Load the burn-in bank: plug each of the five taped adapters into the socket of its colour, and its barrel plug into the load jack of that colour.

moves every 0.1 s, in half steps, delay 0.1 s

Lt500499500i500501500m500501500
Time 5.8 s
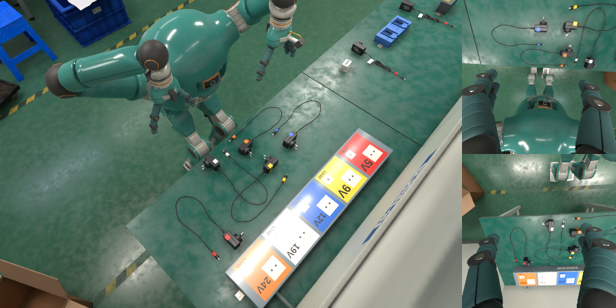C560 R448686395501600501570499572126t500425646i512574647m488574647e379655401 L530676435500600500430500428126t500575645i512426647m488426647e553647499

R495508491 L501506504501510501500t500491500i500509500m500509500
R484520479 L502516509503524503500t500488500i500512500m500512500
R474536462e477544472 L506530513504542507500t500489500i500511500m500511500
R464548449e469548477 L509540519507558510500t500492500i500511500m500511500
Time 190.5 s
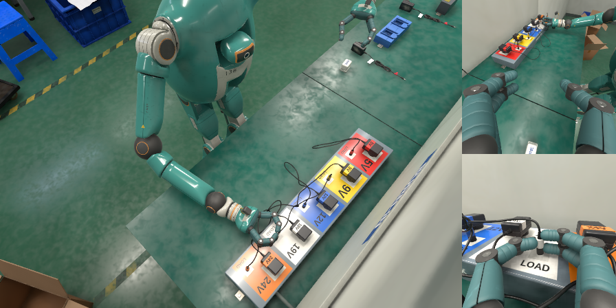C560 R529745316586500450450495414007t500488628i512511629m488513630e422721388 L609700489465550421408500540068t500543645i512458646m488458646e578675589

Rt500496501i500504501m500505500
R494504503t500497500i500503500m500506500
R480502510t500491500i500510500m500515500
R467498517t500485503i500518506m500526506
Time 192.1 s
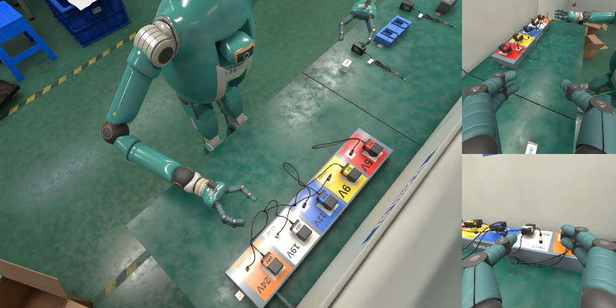C560 R503730331586500450450495414071t500456644i512543645m488544645e391719403 L609700489465550421408500540068t500543645i512458646m488458646e578675589

hold
hold
R500500500
hold
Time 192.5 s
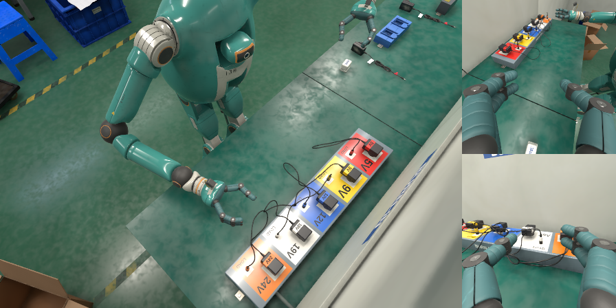C560 R502729332586500450450495414070t500456644i512543645m488544645e390719403 L609700489465550421408500540068t500543645i512458646m488458646e578675589

hold
hold
hold
hold
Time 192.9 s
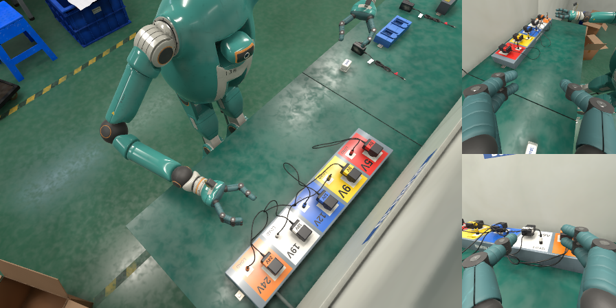C560 R502728332586500450450495414070t500456644i512543645m488544645e390719403 L609700489465550421408500540068t500543645i512458646m488458646e578675589

done
